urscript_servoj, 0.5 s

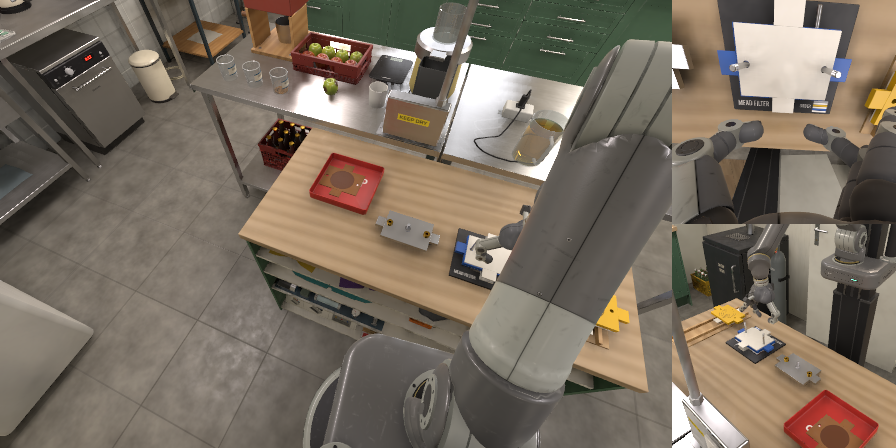R joints 4 33 -21 119 9 39 48, 480 -171 970, -5 0 -100, -11 -99 0, 49, tips 0 -38 159, 30 125 157, 0 35 161, -30 119 162. Torso joints 873. Base. Camera 8 175 1729, 53 14 -83, 26 -97 0
servoj([0.0646, 0.5802, -0.3633, 2.0724, 0.1547, 0.6843, 0.8450])
rq_move(173)
set_thumb([0.000, -0.038, 0.159])
set_index([0.030, 0.125, 0.157])
set_middle([0.000, 0.035, 0.161])
set_ring([-0.030, 0.119, 0.162])
set_torso([0.873])
set_base([0.000, 0.000, 0.0000])

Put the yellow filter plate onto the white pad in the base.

servoj([0.2713, 0.5405, -0.2868, 1.9879, -0.0197, 0.7699, 0.3403])
rq_move(172)
set_thumb([0.000, -0.039, 0.159])
set_index([0.030, 0.124, 0.157])
set_middle([0.000, 0.035, 0.160])
set_ring([-0.030, 0.121, 0.160])
set_base([0.000, 0.000, -0.0003])
